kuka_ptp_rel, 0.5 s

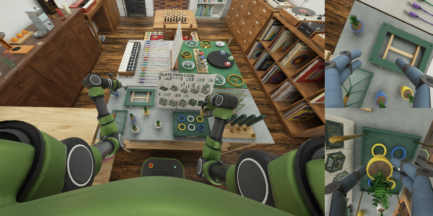R joints 12 1 129 17 -93 160, 472 -268 155, -1 0 -100, -97 -26 1, 40, tips 0 -29 145, 12 28 146, -12 29 146. L joints 23 17 109 46 -100 96, 604 343 187, 41 7 -91, 31 -95 6, 64, tips 0 41 145, 12 -40 147, -12 -40 147. Torso joints 642. Base. Camera 100 4 811, 51 3 -86, 5 -100 0

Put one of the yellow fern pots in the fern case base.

R: PTP_REL {A1 0.03, A2 -2.40, A3 -2.76, A4 0.09, A5 4.94, A6 -1.51}
R: GRIP(25.1)
L: GRIP(64.3)
